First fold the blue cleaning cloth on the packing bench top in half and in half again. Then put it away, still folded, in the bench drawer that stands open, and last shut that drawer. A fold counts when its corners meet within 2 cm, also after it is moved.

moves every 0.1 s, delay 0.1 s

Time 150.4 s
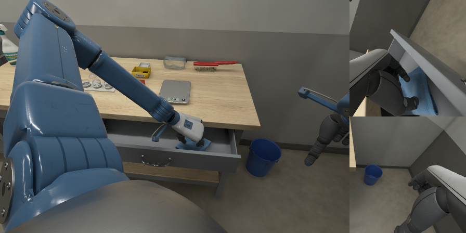C541 R613618348500600500578500562136t521484675i530648677m506649678r482650673l460647646e648579232 L519684404507594533403499525029t522469677i522398678m509438605r486443594l470444584e412544387

L503498497497483500500e499512501
L503499496496483500500
L503499497496483500500
L502503497497486500500
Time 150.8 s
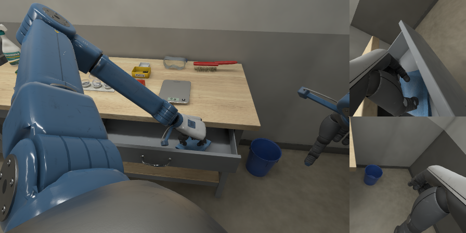C541 R613618348500600500578500562136t521484675i530648677m506649678r482650673l460647646e648578232 L520684403499596528400499501029t521469677i522398678m509438605r486443594l470444584e411548387

L501509498499492500500
L500514498500497500500
L500515499500499500500
L500511499e512504506
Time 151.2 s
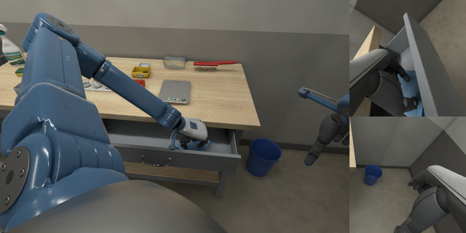C541 R613618348500600500578500562136t521484675i530648677m506649678r482650673l460647646e648578232 L521688402494597525401497487029t521469677i522398678m509438605r486443594l470444584e412553388

Le509501504
L498501499501505499500t501499500e508495503
L497502500503512500500
L497502501505517501500
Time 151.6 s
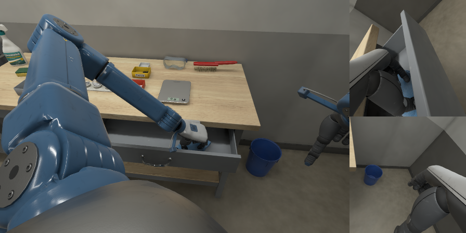C541 R613618348500600500578500562136t521484675i530648677m506649678r482650673l460647646e648579233 L521690403496597525401499489028t521469677i521400678m509438605r486443594l470444584e414553390

L497501501505518501500
L497501501504518501500
L497502501504519500500
L497501502504519500500
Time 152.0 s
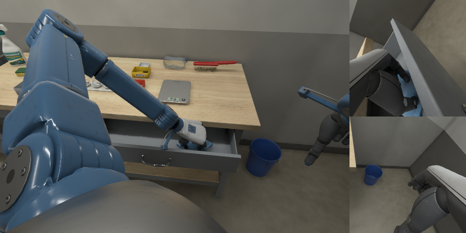C541 R613618348500600500578500562136t521484675i530648677m506649678r482650673l460647646e648578232 L521690404504594533401499516027t522468677i521400678m509438605r486443594l470444584e414550390

L496501501504519500500i500499500
L496496501504514500500
L497490500502507500500
L498483500
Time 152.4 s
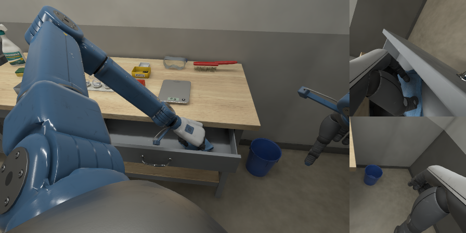C541 R613618348500600500578500562136t521484675i530648677m506649678r482650673l460647646e648578232 L521690404512593536407498536027t522467677i521399678m509438605r486443594l470444584e414549389

L499479499
L499483499
L499491499
hold
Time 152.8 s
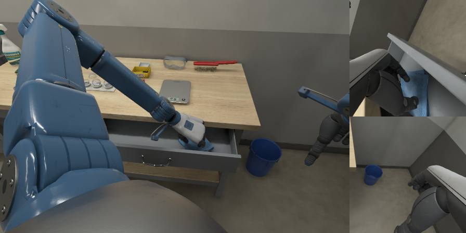C541 R613618348500600500578500562136t521484675i530648677m506649678r482650673l460647646e648578232 L521684404513592536407499537028t522468677i521399678m509438605r486443594l470444584e414543388

hold
L499498499500499500500
L502498497498493500500
L504498496496487501500
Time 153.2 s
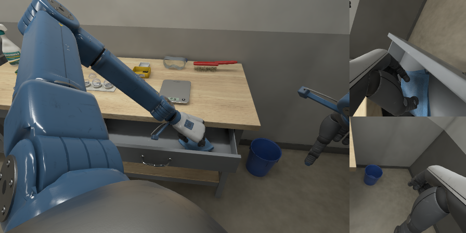C541 R613618348500600500578500562136t521484675i530648677m506649678r482650673l460647646e648578232 L521684404512593536407498537028t522468677i521399678m509438605r486443594l470444584e414542388

L505498496496483501500
L506497496496483500500
L505497496496483500500
L505497496496483500500
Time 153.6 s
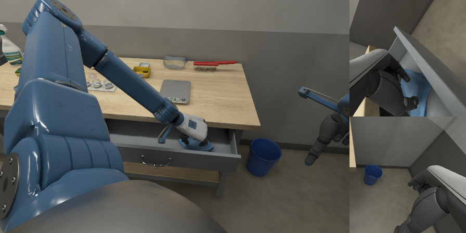C541 R613618348500600500578500562136t521484675i530648677m506649678r482650673l460647646e648578232 L522684403504595532401499517028t522468677i521399678m509438605r486443594l470444584e416543389

L505499497496483500500
L504501497496484500500
L503506497498489500500e509511505
L502511498499494500500e511510506
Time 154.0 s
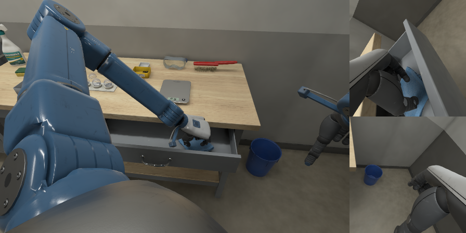C541 R613618348500600500578500562136t521484675i530648677m506649678r482650673l460647646e648578232 L524684402496597526400498493028t522468677i521399678m509438605r486443594l470444584e417546390

L500515499
L500514499
L499509499
L499503499501501499500
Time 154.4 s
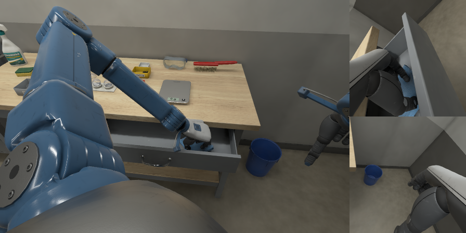C541 R613618348500600500578500562136t521484675i530648677m506649678r482650673l460647646e648578232 L524690402494597525401497487027t522467677i521399678m509438605r486443594l470444584e420550392

L497501499502507500500t500501500
L496501500503514501500
L495501502504518501500
L495502502505518500500
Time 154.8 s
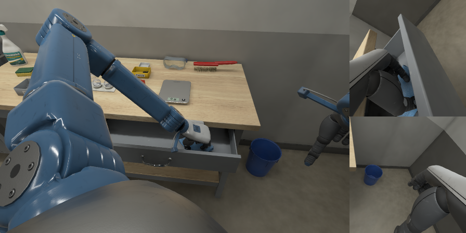C541 R613618348500600500578500562136t521484675i530648677m506649678r482650673l460647646e648579232 L524690403498596528400498500027t521468677i521399678m509438605r486443594l470444584e419550392

L494501501505518500500
L494501501505519500500
L494501502504519500500
L494500502504517500500i501500501
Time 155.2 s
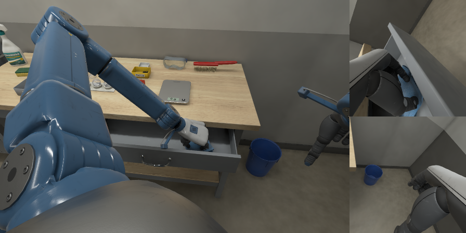C541 R613618348500600500578500562136t521484675i530648677m506649678r482650673l460647646e648579232 L524690404506594534402498522028t522468677i521399678m509438605r486443594l470444584e417550391

L495494501502511500500
L497487500
L499481500t499501500i500502500
L498479499
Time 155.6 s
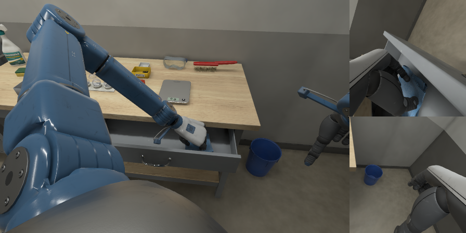C541 R613618348500600500578500562136t521484675i530648677m506649678r482650673l460647646e648579232 L523689404513593536407499537028t521468677i522398679m509438605r486443594l470444584e416547390

L493483498496497498500
L488487498491494496500t501500500i500500499
L484491498489492495500t501500500
L485492498490492496500
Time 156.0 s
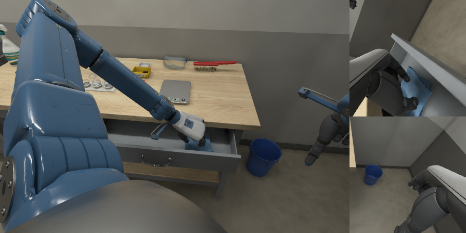C541 R613618348500600500578500562136t521484675i530648677m506649678r482650673l460647646e647579232 L520682404514594531406503534028t521468677i522399678m509438605r486443594l470444584e411543387

L486493498491493496500
L487494498492495496500
L487496498494496496500
L486498498495497496500e490505494
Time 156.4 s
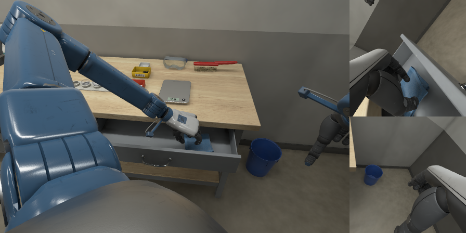C541 R613618348500600500578500562136t521484675i530648677m506649678r482650673l460647646e648579232 L516680403518596519404514524028t522468677i522399678m509438605r486443594l470444584e402545382

L486499498495497496500
L484500498494496496500
L482501497494496495500
L480501497494496494500
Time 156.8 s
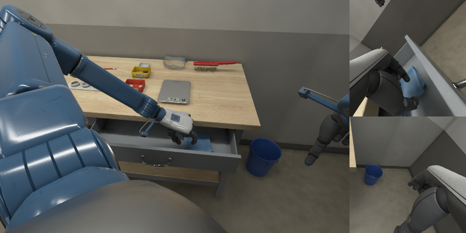C541 R613618348500600500578500562136t521484675i530648677m506649678r482650673l460647646e648579232 L510680402524596512404522516028t522468677i522399678m509438605r486443594l470444584e396547378

L482501498495497494500
L489501499497498496500
hold
hold
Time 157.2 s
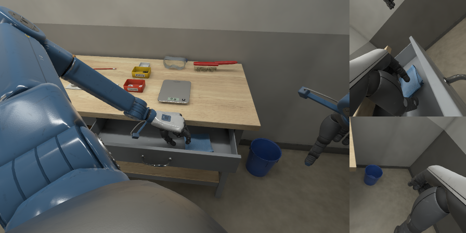C541 R613618348500600500578500562136t521484675i530648677m506649678r482650673l460647646e648579232 L505681402531595507405530511028t522468677i522399678m509438605r486443594l470444584e394547377

L500499498500500501500
hold
hold
L514497494498496504500
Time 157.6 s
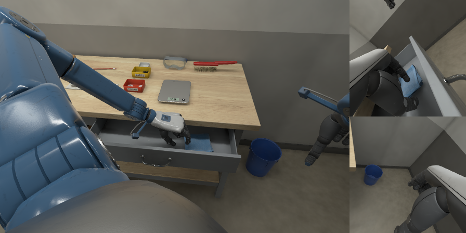C541 R613618348500600500578500562136t521484675i530648677m506649678r482650673l460647646e648579232 L505681402531595507405530511028t522468677i522399678m509438605r486443594l470444584e394547377

L527497491497493508500
L528496491498493507500
L518497494499495505500
L512497496499497503500
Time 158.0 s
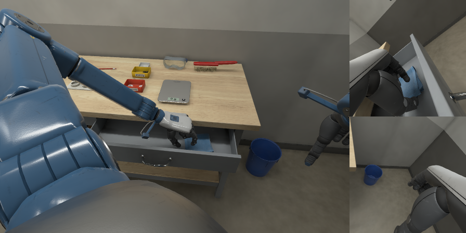C541 R613618348500600500578500562136t521484675i530648677m506649678r482650673l460647646e648579232 L513681400522597506402522503028t522468677i522399678m509438605r486443594l470444584e397549379

L511497496499497502500
L511497496499497502500
L511497495499497502500
L511497495499497503500
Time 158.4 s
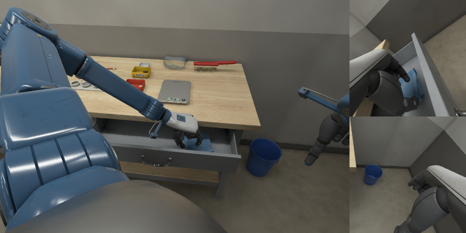C541 R613618348500600500578500562136t521484675i530648677m506649678r482650673l460647646e648579232 L518680399517598504402517498028t522468677i522399678m509438605r486443594l470444584e402547383

L513497495499497503500
L514497496499497503500
L514498495499497503500
L513497495499496503500
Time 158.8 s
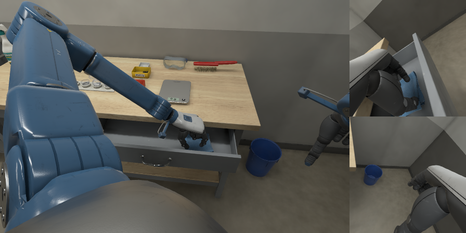C541 R613618348500600500578500562136t521484675i530648677m506649678r482650673l460647646e648579232 L522680398513599503401513494028t522468677i522399678m509438605r486443594l470444584e408545386

L511497495499497503500
hold
hold
L499498499
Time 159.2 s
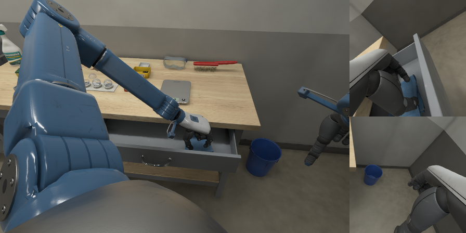C541 R613618348500600500578500562136t521484675i530648677m506649678r482650673l460647646e648579232 L527680396508600502401508490028t522468677i522399678m509438605r486443594l470444584e414543389

hold
hold
L499505499501498500500
L500511500501496501500e502515503
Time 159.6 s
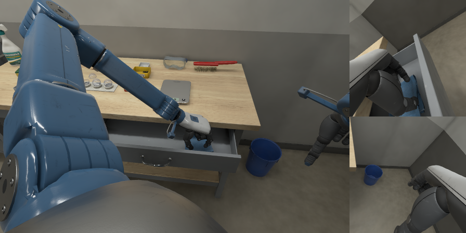C541 R613618348500600500578500562136t521484675i530648677m506649678r482650673l460647646e648579232 L527680396508600502401509490028t522468677i522399678m509438605r486443594l470444584e414544388

L499515500501496502500e504517504
L500514500502497501500e505516504
L500512499501498501500e503516503
L500510498e501514502
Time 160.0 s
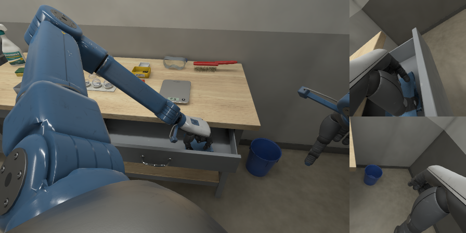C541 R613618348500600500578500562136t521484675i530648677m506649678r482650673l460647646e648578232 L527686397506600504401507485028t522468677i522399678m509438605r486443594l470444584e414549389

L499509499e502512502
L499508499e503511502
L499504499e504506502
L499502499t500502500i500497500e504503502
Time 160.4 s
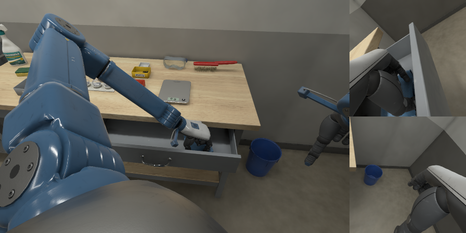C541 R613618348500600500578500562136t521484675i530648677m506649678r482650673l460647646e648579232 L527691397505600504401506485028t521468676i522399678m509438605r486443594l470444584e415554390

L500501499500501499500t500503500i499496500e504501502
L501501499500502499500t500504500
L502501499500503500500t500506501i499494501
L502501499500503500500t501505501
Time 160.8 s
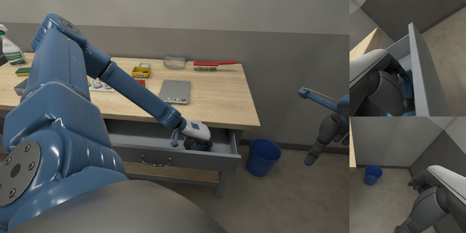C541 R613618348500600500578500562136t521484675i530648677m506649678r482650673l460647646e648579233 L527691397506600504401506486030t521470676i521398677m509438605r486443594l470444584e416553391

L502501499500503500500t501508501i500491501
L501501498t501505500i500494500
L500501498500502497500t501507500i500492500
L499500498500501495500i500493500
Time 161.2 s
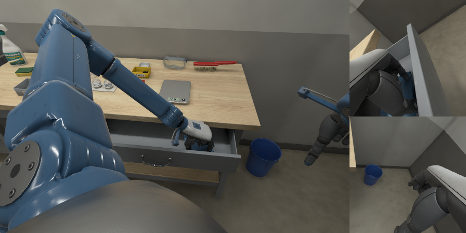C541 R613618348500600500578500562136t521484675i530648677m506649678r482650673l460647646e648579233 L529690397505600504401505489038t521474677i521392678m509438605r486443594l470444584e419551392

L496499499501500493500t501505500
L496499500501500493500e479519491
L496499500501500492500t500496500i500504500r500500499e482515492
L497498499500500493500t501488499i501514499m500500497r500499496l500500497e486513493
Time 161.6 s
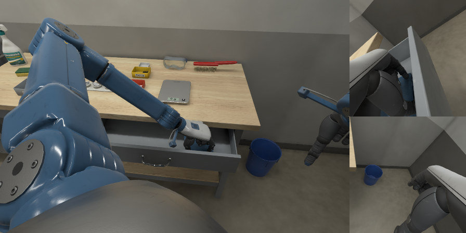C541 R613618348500600500578500562136t521484675i530648677m506649678r482650673l460647646e648579233 L529690397511599505401512490043t521477676i521386678m509438605r486443594l470444584e413556389

L497499498500500495500t501478497i502522497m500501495r500500496e489511495
L498499498500501496500t502477496i502522496r500500496l501499496e494508496
Lt501488499i501511498m500500495r500500496l501499496e501502499
Lt500498501i500501501m500500495r500500496
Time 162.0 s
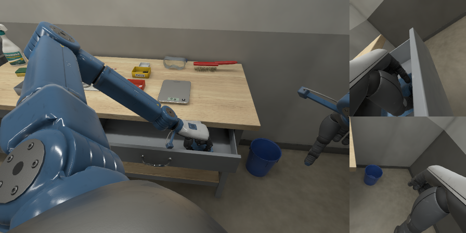C541 R613619348500600500578500562136t521484675i530648677m506649678r482650673l460647646e648579232 L529690397518598505402518491009t523455673i523410675m509439600r486443589l470444580e410558388

Lt499504502i499496502r500499496l500499497
Re499502502 Lm500500496r500499496l500499497e506496503
Lt500503502i499498501m500499496r499499496l500499497
Lm500498498r499498498e509493504
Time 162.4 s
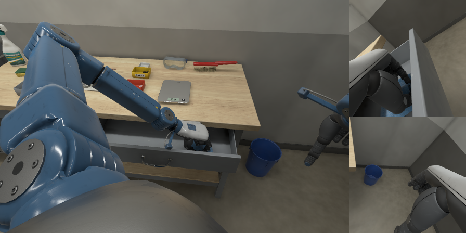C541 R613619348500600500578500562136t521484675i530648677m506649678r482650673l460647646e648579232 L529690396518598505402519491012t522456675i523407677m509439595r486442585l470442577e410558388

Re499497503 Lt500502501i499498500m500499501r499499501l500500501
Li499500500m500500504r500500503l501501503e512493505
Lm500501505r500501504l501501504
Li500500501m500500505r500501504l501501504e514490506
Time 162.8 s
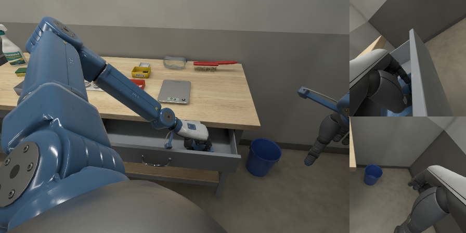C541 R613618348500600500578500562136t521484675i530648677m506649678r482650673l460647646e648578232 L529690396518598505402519491015t522458676i522405677m509438595r486441584l469442577e413555389

Lm500500504r500500504
Lm500500504r500500503l500501502e519489507
Ll500501502e519487507
Lm500500502r500500502e524484508
